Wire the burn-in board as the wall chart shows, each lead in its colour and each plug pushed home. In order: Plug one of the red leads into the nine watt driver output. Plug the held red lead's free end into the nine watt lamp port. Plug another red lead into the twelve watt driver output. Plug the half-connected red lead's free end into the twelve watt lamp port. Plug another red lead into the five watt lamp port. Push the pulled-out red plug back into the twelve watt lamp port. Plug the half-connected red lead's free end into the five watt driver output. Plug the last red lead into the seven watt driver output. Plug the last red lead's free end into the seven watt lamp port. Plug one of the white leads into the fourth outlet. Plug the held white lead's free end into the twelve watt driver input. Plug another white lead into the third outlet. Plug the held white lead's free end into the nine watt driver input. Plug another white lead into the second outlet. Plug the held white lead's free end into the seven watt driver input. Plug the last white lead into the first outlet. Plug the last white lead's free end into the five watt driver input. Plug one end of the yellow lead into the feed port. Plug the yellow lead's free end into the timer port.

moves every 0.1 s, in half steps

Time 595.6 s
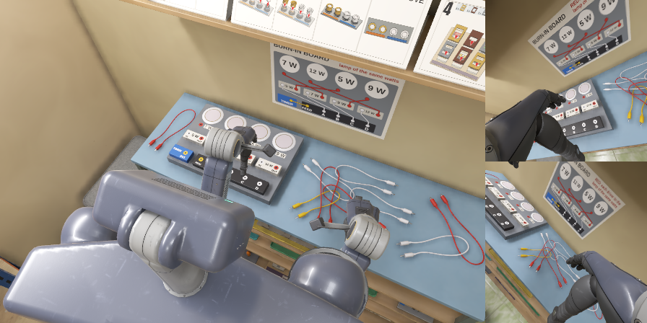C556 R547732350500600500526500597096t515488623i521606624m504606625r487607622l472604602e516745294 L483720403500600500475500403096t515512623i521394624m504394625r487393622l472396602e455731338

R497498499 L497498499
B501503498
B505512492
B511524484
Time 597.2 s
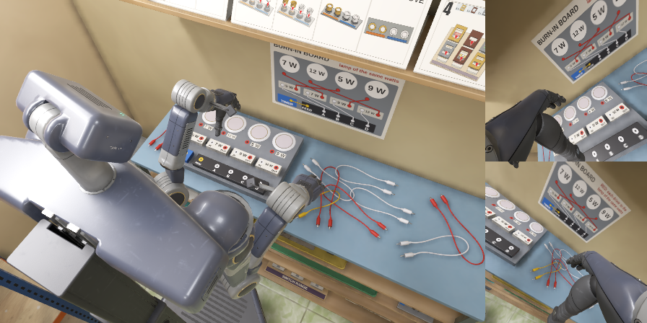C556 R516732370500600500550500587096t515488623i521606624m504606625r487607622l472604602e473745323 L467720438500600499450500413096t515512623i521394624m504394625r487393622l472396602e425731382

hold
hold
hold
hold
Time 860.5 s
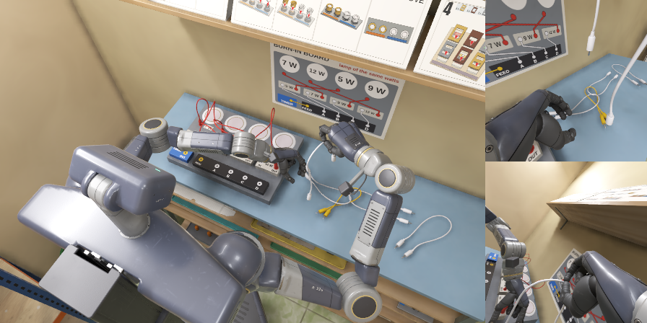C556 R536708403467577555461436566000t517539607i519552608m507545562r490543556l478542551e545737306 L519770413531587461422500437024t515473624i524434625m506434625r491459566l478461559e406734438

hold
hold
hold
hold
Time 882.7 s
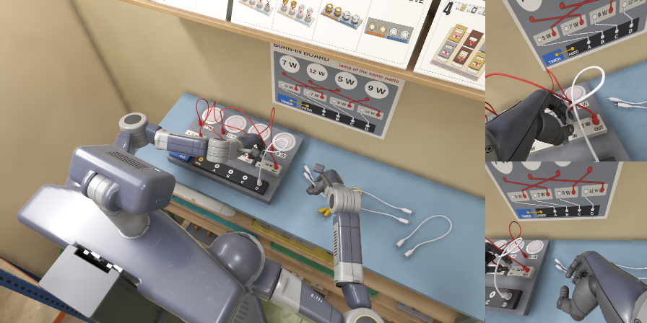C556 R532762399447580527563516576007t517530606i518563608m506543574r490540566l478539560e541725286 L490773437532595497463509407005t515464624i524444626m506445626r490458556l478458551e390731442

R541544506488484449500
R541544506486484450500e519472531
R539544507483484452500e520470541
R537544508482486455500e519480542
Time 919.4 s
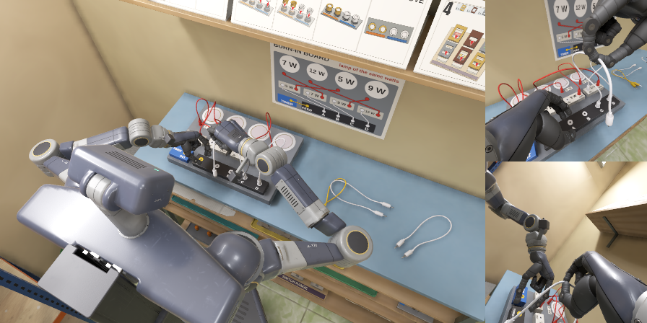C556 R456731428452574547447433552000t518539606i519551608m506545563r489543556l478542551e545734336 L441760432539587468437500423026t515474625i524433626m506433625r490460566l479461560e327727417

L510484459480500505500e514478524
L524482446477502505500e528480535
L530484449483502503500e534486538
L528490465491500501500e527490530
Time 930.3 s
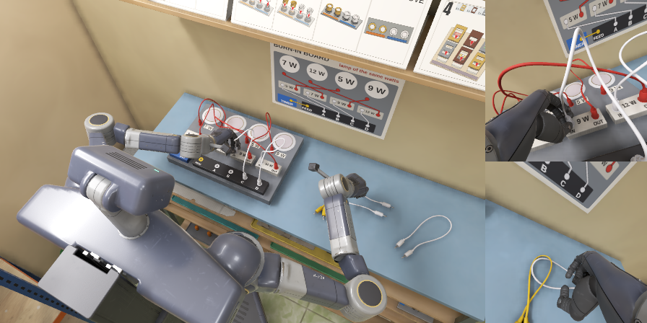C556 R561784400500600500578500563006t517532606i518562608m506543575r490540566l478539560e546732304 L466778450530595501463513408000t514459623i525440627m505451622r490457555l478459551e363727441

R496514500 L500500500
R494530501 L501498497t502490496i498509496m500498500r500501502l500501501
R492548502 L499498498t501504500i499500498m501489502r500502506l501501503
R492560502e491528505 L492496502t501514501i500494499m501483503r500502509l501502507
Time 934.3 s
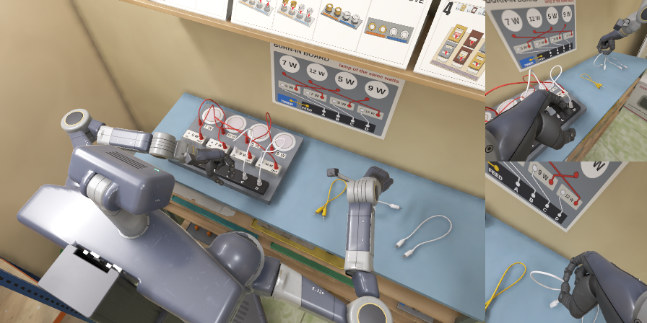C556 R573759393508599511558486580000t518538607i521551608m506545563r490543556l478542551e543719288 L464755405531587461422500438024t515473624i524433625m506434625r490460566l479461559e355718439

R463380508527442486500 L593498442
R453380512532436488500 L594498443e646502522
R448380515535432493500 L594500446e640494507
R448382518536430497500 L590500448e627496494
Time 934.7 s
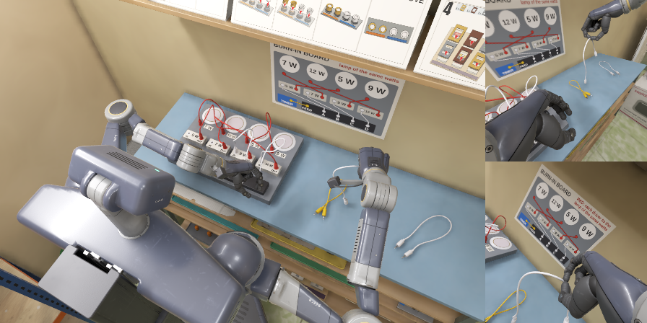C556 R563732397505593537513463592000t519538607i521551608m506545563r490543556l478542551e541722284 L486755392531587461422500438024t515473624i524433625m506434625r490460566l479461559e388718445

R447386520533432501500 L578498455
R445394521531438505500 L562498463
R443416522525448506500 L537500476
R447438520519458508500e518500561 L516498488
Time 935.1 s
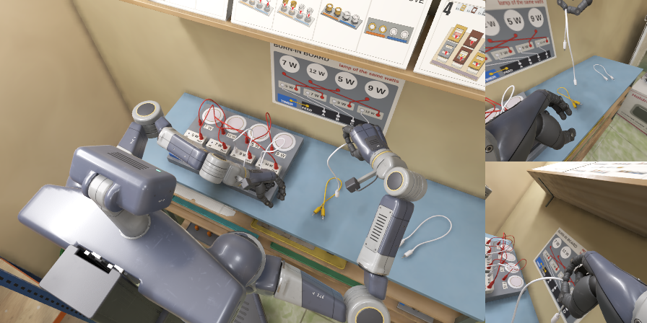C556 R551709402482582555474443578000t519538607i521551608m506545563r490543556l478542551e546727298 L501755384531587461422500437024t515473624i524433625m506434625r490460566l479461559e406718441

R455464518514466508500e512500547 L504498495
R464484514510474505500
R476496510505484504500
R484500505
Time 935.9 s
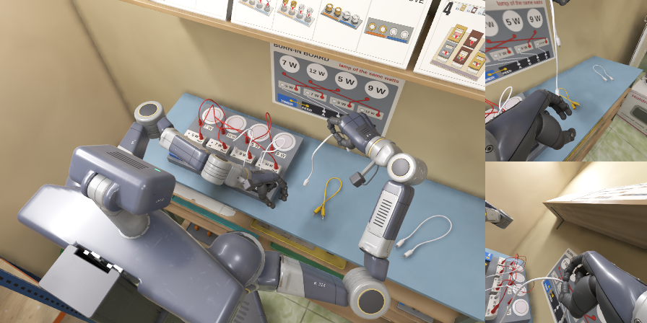C556 R542703406467576555461436566000t519538607i521551608m506545563r490543556l478542551e547727306 L501755384531587461422500437024t515473624i524433625m506434625r490460566l479461559e408718441

hold
L497498499
R495498499 L496498500
R493498500
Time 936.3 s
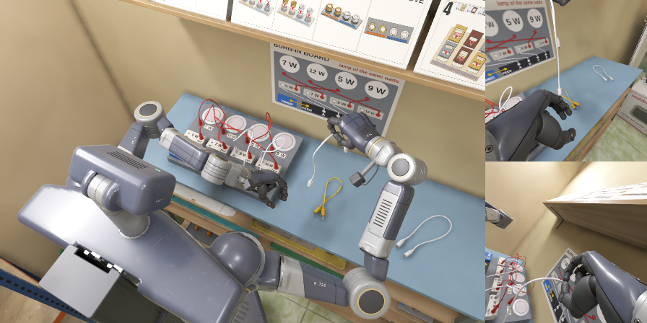C556 R542704406467576555461436566000t519538607i521551608m506545563r490543556l478542551e547727306 L501755384531587461422500437024t515473624i524433625m506434625r490460566l479461559e407718441

hold
hold
hold
hold
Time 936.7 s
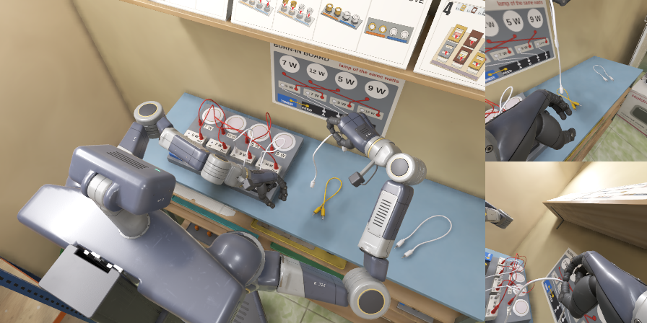C556 R542704406467577555461436566000t519538607i521551608m506545563r490543556l478542551e547727306 L501755384531587461422500437024t515473624i524433625m506434625r490460566l479461559e407718441

hold
hold
hold
hold
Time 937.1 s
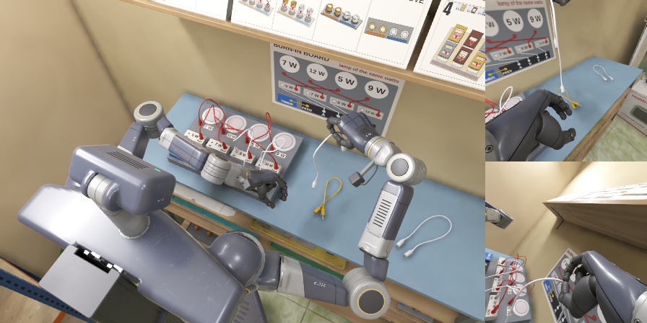C556 R542704406467576555461436566000t519538607i521551608m506545563r490543556l478542551e547727306 L501755384531587461422500437024t515473624i524433625m506434625r490460566l479461559e407718441

hold
hold
hold
hold
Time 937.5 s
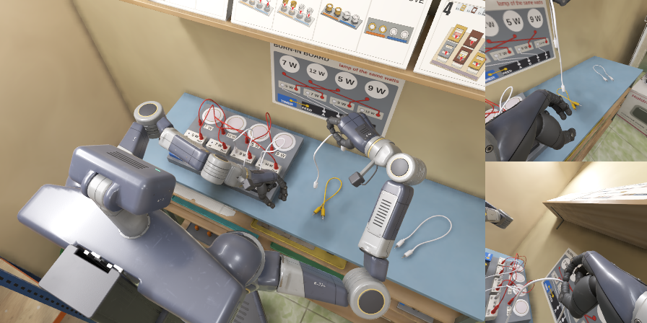C556 R542704406467576555461436566000t519538607i521551608m506545563r490543556l478542551e547727306 L501755384531587461422500437024t515473624i524433625m506434625r490460566l479461559e407718441

hold
hold
hold
hold
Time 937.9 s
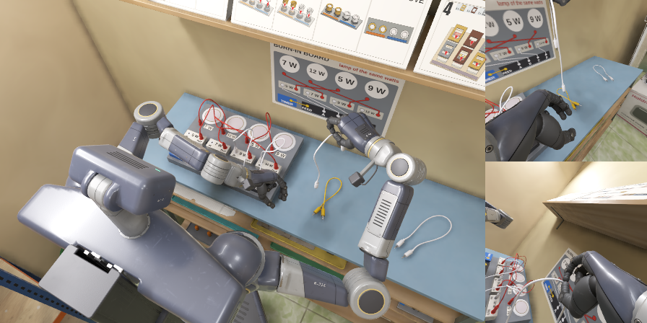C556 R542704406467576555461436566000t519538607i521551608m506545563r490543556l478542551e547727306 L501755384531587461422500437024t515473624i524433625m506434625r490460566l479461559e407718441

hold
hold
hold
R494498494 L503502505
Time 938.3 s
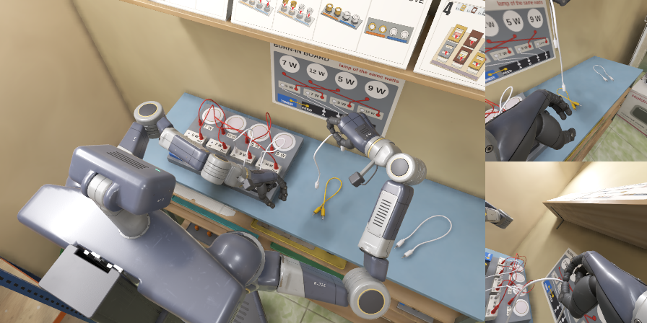C556 R542704406467576555461436566000t519538607i521551608m506545563r490543556l478542551e547727306 L501755384531587461422500437024t515473624i524433625m506434625r490460566l479461559e407718441

R490498487 L511506514
R487500482 L524514528e498500501
R484500477 L538520540
R485498474 L546524549
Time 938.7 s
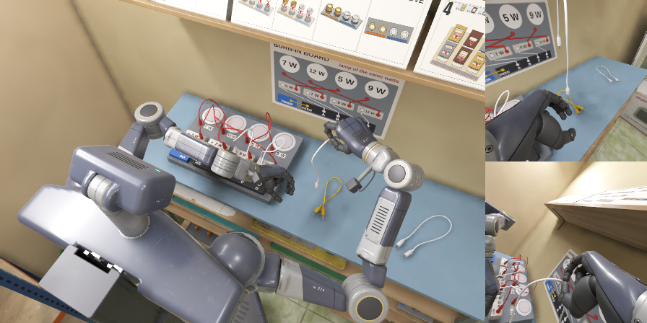C556 R540704402467576556461436566000t519538607i521551608m506545563r490543556l478542551e547729303 L509759391531587461422500437024t515473624i524433625m506434625r490460566l479461559e407719441

R485498474 L547524551
R483498475 L539520542e513504494
R483498475 L527514530
R483498475e493502481 L513506518
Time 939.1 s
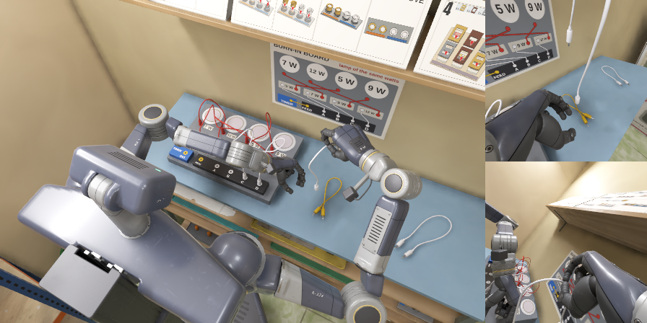C556 R537704397467576556461436566000t519538607i521551608m506545563r490543556l478542551e545731299 L517763399531587461422500438024t515473624i524433625m506434625r490460566l479461559e410721440

R483498475e493502481 L503502505
R486498480e494504487 L498500501
R489498486e497504495
Re498502497
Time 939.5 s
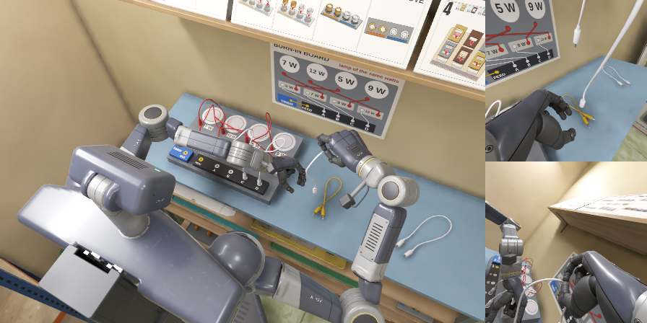C556 R534704393467576555461436566000t519538607i521551608m506545563r490543556l478542551e543732295 L517764400531587461422500437024t515473624i524433625m506434625r490460566l479461559e410721440

hold
hold
hold
R496498498
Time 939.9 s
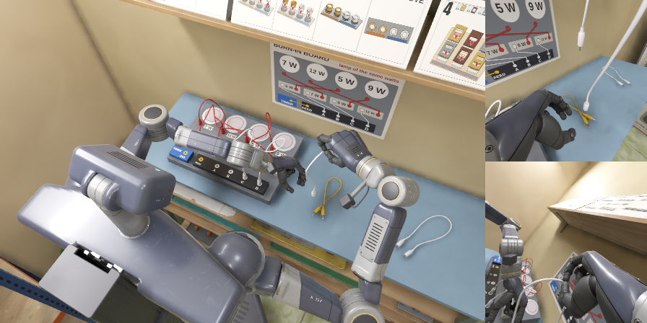C556 R535704393467576555461436566000t519538607i521551608m506545563r490543556l478542551e543732295 L517764400531587461422500437024t515473624i524433625m506434625r490460566l479461559e410721440

hold
hold
hold
hold
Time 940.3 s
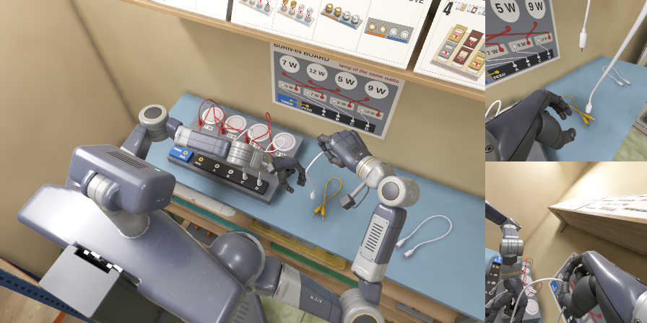C556 R534704393467576555461436566000t519538607i521551608m506545563r490543556l478542551e543732295 L517764400531587461422500437024t515473624i524433625m506434625r490460566l479461559e410721440

hold
hold
hold
hold
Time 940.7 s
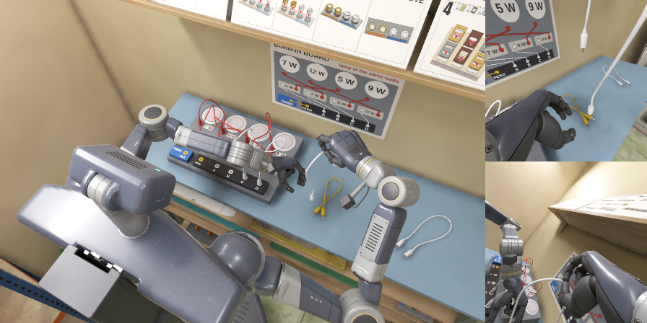C556 R534704393467576555461436566000t519538607i521551608m506545563r490543556l478542551e543732295 L517764400531587461422500437024t515473624i524433625m506434625r490460566l479461559e410721440

hold
hold
hold
hold
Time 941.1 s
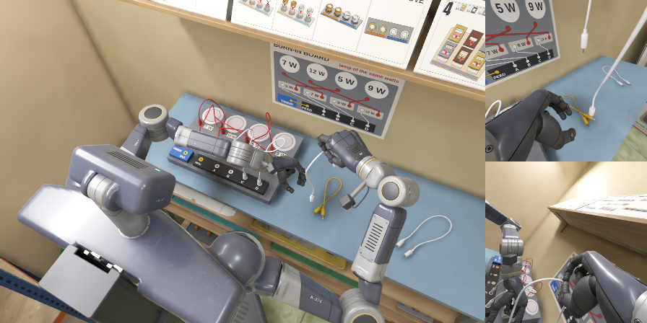C556 R534704393467576555461436566000t519538607i521551608m506545563r490543556l478542551e543732295 L517764400531587461422500437024t515473624i524433625m506434625r490460566l479461559e410721440

hold
hold
hold
hold
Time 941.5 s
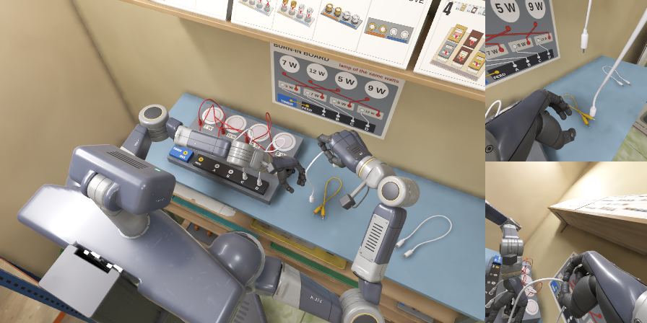C556 R534704393467576555461436566000t519538607i521551608m506545563r490543556l478542551e543732295 L517764400531587461422500437024t515473624i524433625m506434625r490460566l479461559e410721440

hold
hold
L506500494499500498500
L516500488498500497500
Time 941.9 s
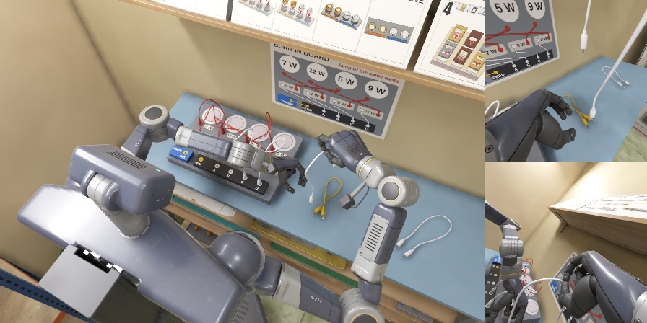C556 R534704393467577555461436566000t519538607i521551608m506545563r490543556l478542551e543732295 L518764400532586461422501437024t515473624i524433625m506434625r490460566l479461559e410721439

L525500480
L528498474499500498500
L522498475
L512498481
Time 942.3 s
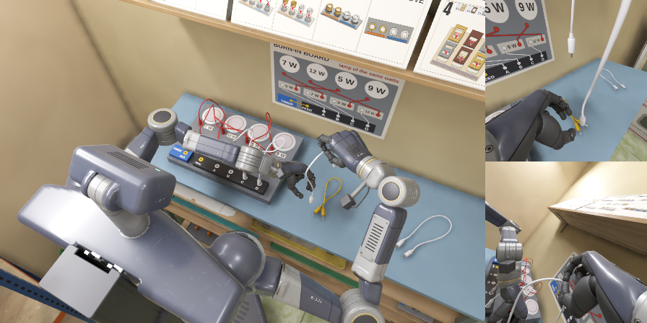C556 R535704393467576555461436566000t519538607i521551608m506545563r490543556l478542551e543732295 L525764395533586460422501437024t515473624i524433625m506434625r490460566l479461559e417723436

R496498500 L503498489501500497500
hold
hold
hold
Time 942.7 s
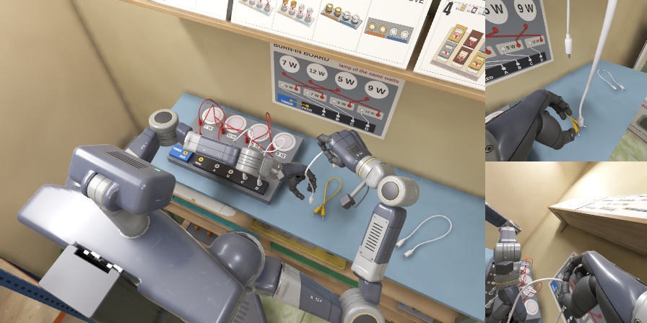C556 R534704393467577555461436566000t519538607i521551608m506545563r490543556l478542551e543732295 L525764394534585460422502438024t515473624i524433625m506434625r490460566l479461559e417723436

L497500495499500503500t500498500i500502500m500502500
L498500489t500496499i500501500m500502499
L506498482t500498500i500502500m500501500
L513498478498500501500t500496499m500502500e523494488
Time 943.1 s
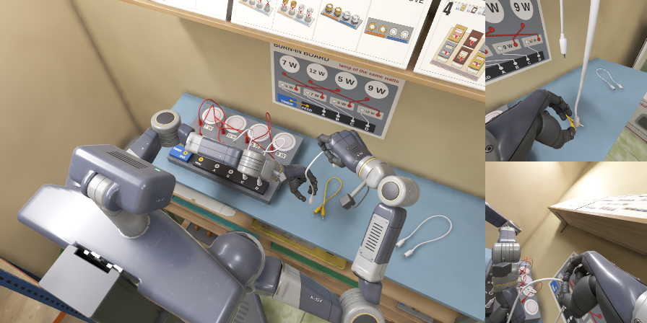C556 R534704393467577555461436566000t519538607i521551608m506545563r490543556l478542551e543732295 L526764392532586460422501438019t515470624i524435625m506436625r490460566l479461559e419723435

L512498481t500501500m500500501
L508498486
Lm500499500
hold
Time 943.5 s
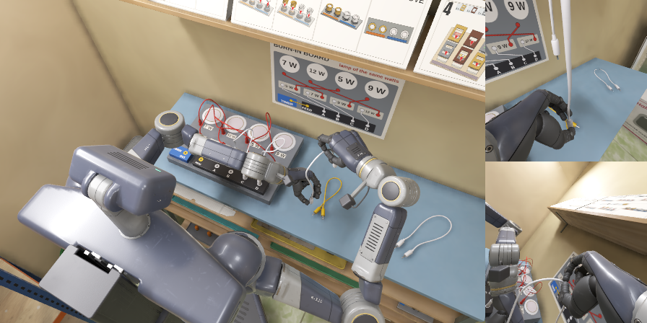C556 R535704393467576555461436566000t519538607i521551608m506545563r490543556l478542551e543732295 L528764389532586460422500438020t515471624i524436625m506436625r490460566l479461559e422722433

Lt500497500i500503500m500505499
Lt500496500i500504500m500505500
Li500504500m500505500
Lt500497500i500504500m500504500
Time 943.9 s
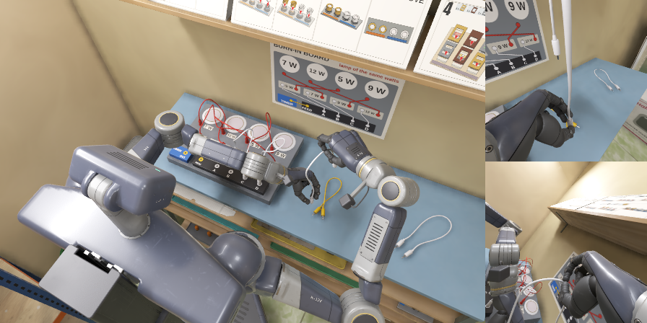C556 R534704393467577555461436566000t519538607i521551608m506545563r490543556l478542551e543732295 L528764389532586459422500438012t515467624i524440625m506441625r490460566l479461559e422722433

Lt500497500i500504500m500505500
Lt500497500i500505500m500505500
Lt500501500i500501500m500505500
Lt500499500i500501500m500501500
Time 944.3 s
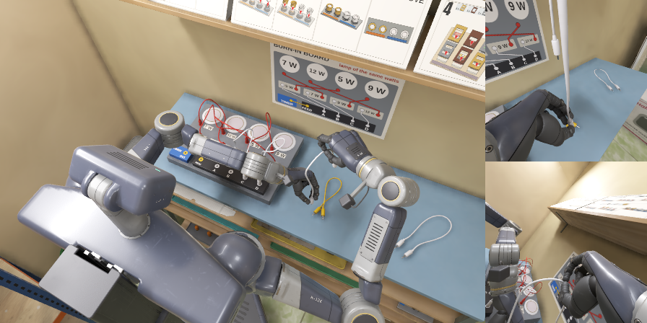C556 R534704393467576555461436566000t519538607i521551608m506545563r490543556l478542551e543732295 L528764389532586459422500438008t515467624i524442626m506446626r490460566l479461559e422722433

Lt501494498i499503499m500501499
Lt501488497i499505498m499502498r500500497l500500497
Lt501490497l501500497
Li499505498m500504498r500500497
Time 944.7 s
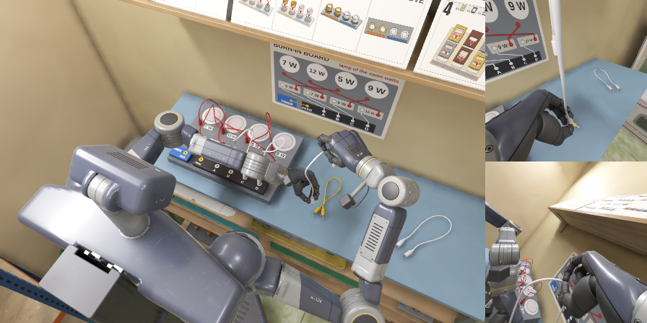C556 R535704393467576555461436566000t519538607i521551608m506545563r490543556l478542551e543732295 L528764389532586459422500438005t515464624i524442625m506446625r490460563l479461557e422722433

Li499506498r500500497l501499498
Li499507498l500500498
Lt501492498r500500497l500500498
R495500499 L495500499i498507498r500500497l500500498
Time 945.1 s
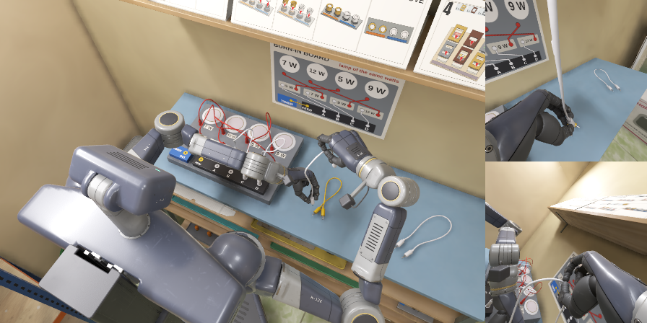C556 R534704393467576555461436566000t519538607i521551608m506545563r490543556l478542551e543732295 L528764389532586459422500438004t515464624i525442626m506448624r490460560l479460554e422722433

R487506498 L484500500502500499500
R477518497498500504500 L467500503503500501500t501491498i498508498m500501500r500499497l500499498
R461536498493502511500 L440502506505500501500e463498520
R444556496488506519500 L415504509508500502500e441494531
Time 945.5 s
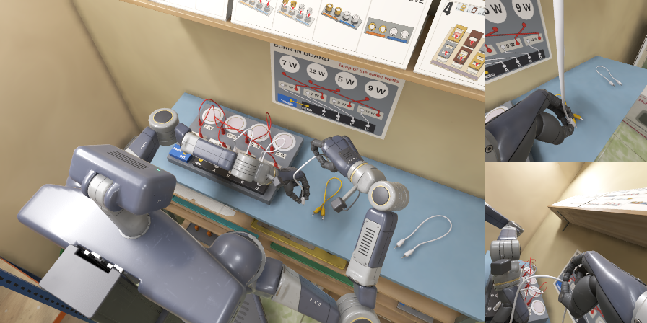C556 R528710393463576553466436569000t519538607i521551608m506545563r490543556l478542551e541736293 L518765390532587462422501437003t514464624i524443626m506448624r491459557l479459552e417722436

R424574497482508527500e465550465 L392506514508500502500t502490497i498508497m500502500r499499499l500499499e422498533
R408584499476510538500e458550465 L378506518509500504500t502489496i498509496m500503499e407498532
R399580507470512544500e464540471 L375506524509500504500t502488495r499499499e397494527
R396570518464514549500e478520483 L379506531509500504500t502488496r500498499e390490519
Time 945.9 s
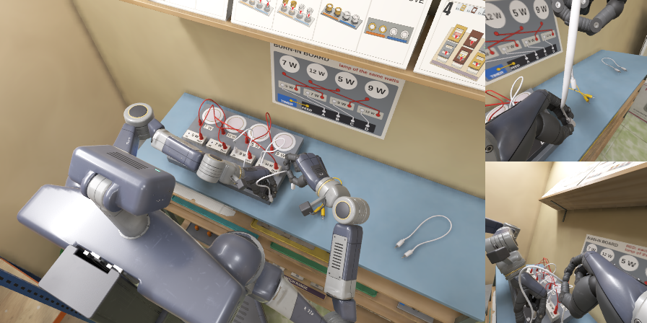C556 R507728393444572542491445583000t519538607i521551608m506545563r490543556l478542551e533746286 L492766395530590469422504437002t514463624i524443626m507449624r490458556l478458551e397722443

R400550528463514550500e501494497 L383504542510500505500i498510497e382484513
R407534535462514549500e524472513 L388500551512500504500e372476500
R416518539459514548500e542452531 L394500557512500504500e367470489
R428506539457514549500e549436543 L404500565510500505500e367462477
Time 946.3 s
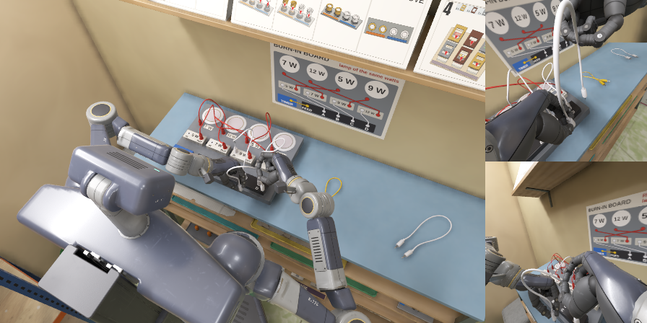C556 R487734401422556529517475595000t518538607i521551608m506545563r490543556l478542551e537741288 L468767408528593477423508437001t514463624i525443626m506450624r490457556l478458551e369717444

R443504534456516547500 L426500575508502505500t503489496i497511496m499500500e385454469
R457504526457518545500 L452500580507502503500
R473502517457520545500 L481504577505500501500
R486502508455522546500 L504510565e492482495
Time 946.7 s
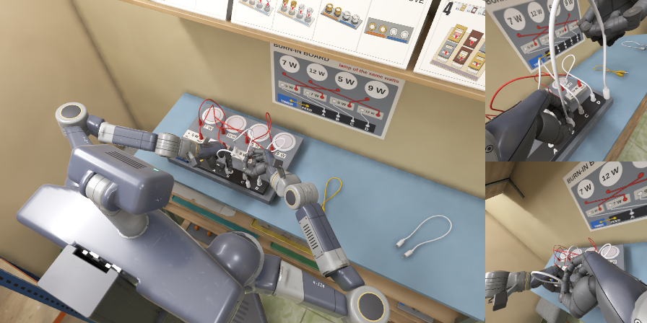C556 R478735406411538525531511595000t518538607i521551608m506545563r490543556l478542551e545727297 L459767423526595481422509438001t514462624i525443626m506450624r490457556l478458551e350709437

R494504501452524545500e514438508 L512520544e509496504
R498504497454526544500 L510526524
R500502496454526544500 L504522507t505491498m501498501
R497502495454526544500e505448504 L500512500t505493498i497510496m501497501
